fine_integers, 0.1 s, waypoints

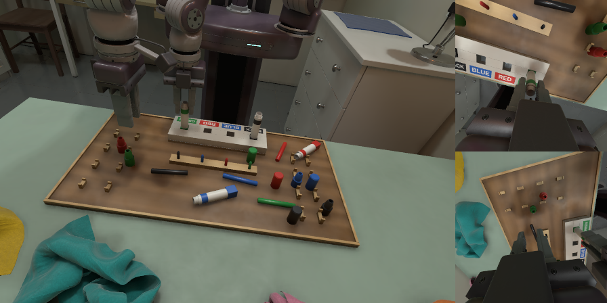R 534 -160 160, 0 0 -100, -100 0 0, 25. L 377 -85 99, 1 1 -100, 15 -99 -1, 24. Base. Camera 941 51 465, -75 -1 -66, -12 99 12
53398,-16006,16024,22225,-22142,-23,2523,37722,-8475,9938,-31264,-2313,-137,2433,0,0,0

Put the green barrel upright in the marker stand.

53465,-16076,16005,22292,-22192,-84,2523,37707,-8518,10034,-31239,-2315,-75,3351,64,-74,7
